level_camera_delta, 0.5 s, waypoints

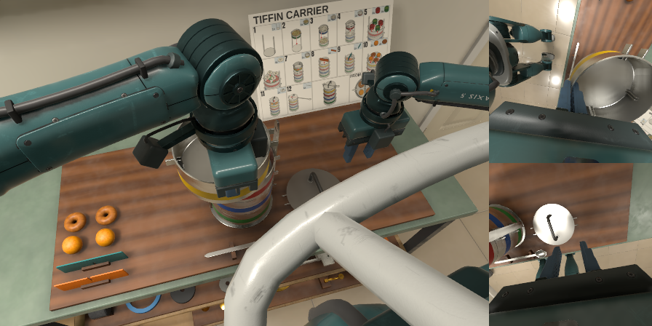R 232 553 390, 0 100 1, 97 0 24, 36. L -25 393 224, 0 100 -1, -23 1 97, 3. Base. Camera 748, -1 83 55, 100 2 0

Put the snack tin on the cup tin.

R500500500500500500500 L521497579501499500497 B500500500
